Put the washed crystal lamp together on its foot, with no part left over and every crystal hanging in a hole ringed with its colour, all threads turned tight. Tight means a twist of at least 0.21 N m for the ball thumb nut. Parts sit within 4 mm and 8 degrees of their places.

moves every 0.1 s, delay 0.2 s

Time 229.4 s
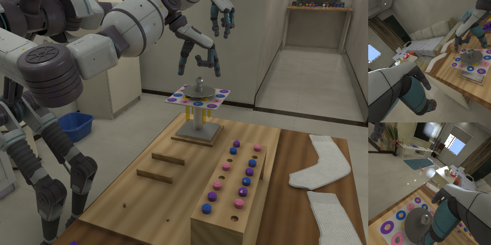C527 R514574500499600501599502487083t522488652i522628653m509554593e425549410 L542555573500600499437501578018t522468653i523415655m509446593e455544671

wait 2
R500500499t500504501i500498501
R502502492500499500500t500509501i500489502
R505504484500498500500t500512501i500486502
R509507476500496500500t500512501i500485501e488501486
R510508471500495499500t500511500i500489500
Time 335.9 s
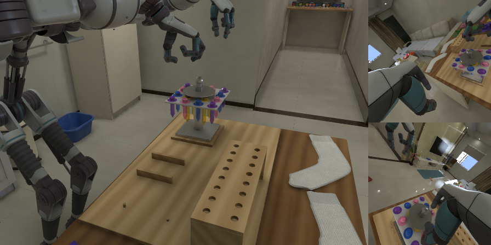C527 R499564495504600500599496513027t524525633i525591635m509554592e407511393 L542555573500600499437501578018t522468653i523415655m509446593e455544671

R499500498
hold
hold
hold
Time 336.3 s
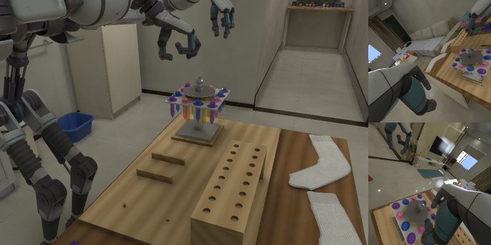C527 R497562492503600500599497513026t524526633i525591635m509555592e405511392 L542555573500600499437501578018t522468653i523415655m509446593e455545671

hold
hold
hold
hold
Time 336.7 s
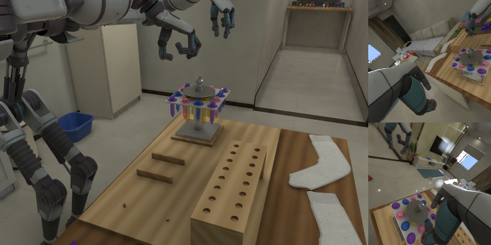C527 R497562492503600500599497513026t524526633i525591635m509555592e405511392 L542555573500600499437501578018t522468653i523415655m509446593e455544671

hold
hold
hold
hold
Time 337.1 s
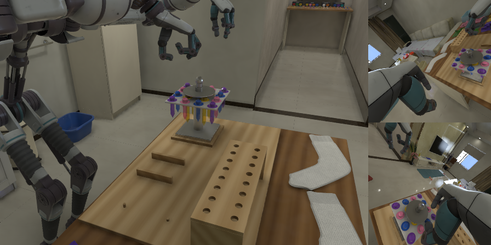C527 R497562492503600500599497513026t524526633i525591635m509555592e405511392 L542555573500600499437501578018t522468653i523415655m509446593e455545671

done
